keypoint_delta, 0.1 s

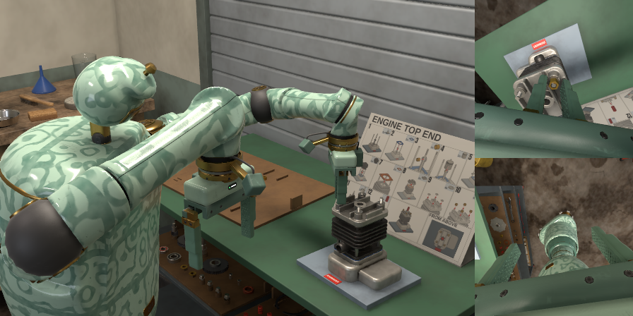R -37 488 841, 0 100 0, -65 0 -76, 110. L 219 625 1282, 0 100 -1, 1 1 100, 22. Base. Camera 833, -1 38 93, 100 3 0

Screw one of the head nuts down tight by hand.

R500500500 L500500499478499495521499506 B500500500
